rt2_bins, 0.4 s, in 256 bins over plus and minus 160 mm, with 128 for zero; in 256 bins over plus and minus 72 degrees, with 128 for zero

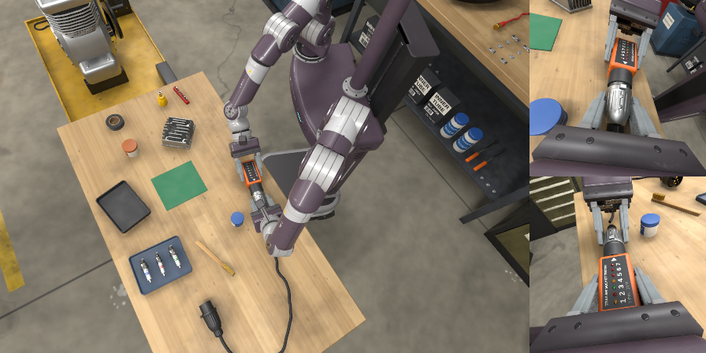R 340 226 27, -13 81 -57, 99 16 1, 56. L 325 326 27, 6 -79 -61, -98 -15 10, 43. Base. Camera 465 681 1060, -15 -39 -91, -98 18 9

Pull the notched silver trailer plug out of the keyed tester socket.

0 128 129 128 128 128 128 130 128 127 128 128 128 128 101 128 128 128
